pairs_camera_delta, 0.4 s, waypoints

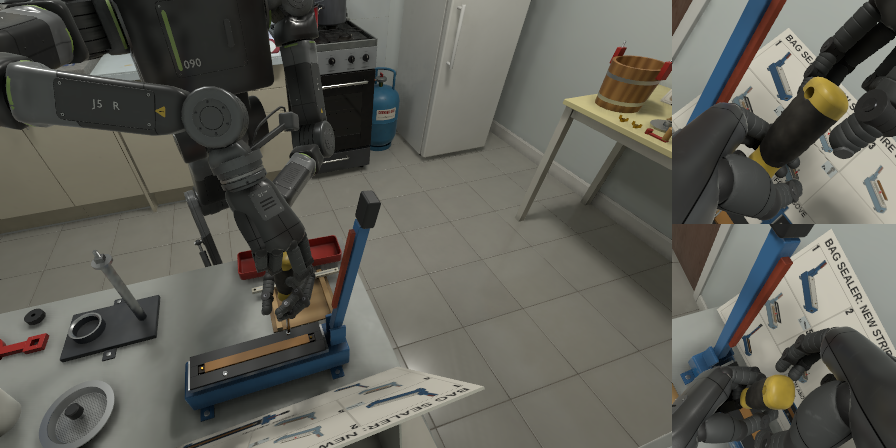R -87 57 515, -14 69 71, 72 56 -40, 58, tips 15 10 124, 24 83 125, 6 83 125, -10 40 66, -21 39 59. L -99 138 547, -29 77 -57, -95 -20 23, 8, tips 15 -35 125, 23 -59 126, 6 -58 125, -10 -40 66, -21 -39 59. Base. Camera 659, -1 -74 -68

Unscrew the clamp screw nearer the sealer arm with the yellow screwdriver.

R: rotation rx=-1.1 ry=+41.9 rz=+34.0 grip=-1 thumb thumb_x=+0 thumb_y=+0 thumb_z=+0 index index_x=+0 index_y=+0 index_z=+0 middle middle_x=+0 middle_y=+0 middle_z=+0 little little_x=+1 little_y=+0 little_z=-1 | L: position x=+0 y=+0 z=+1 rotation rx=+0.2 ry=-0.5 rz=+0.6 grip=+1 thumb thumb_x=+0 thumb_y=+1 thumb_z=+0 index index_x=+0 index_y=+1 index_z=+0 middle middle_x=+0 middle_y=+0 middle_z=+0 ring ring_x=+0 ring_y=+0 ring_z=+1 little little_x=+0 little_y=+0 little_z=+1 | base forward=+0 left=+0 turn_left=+0.0
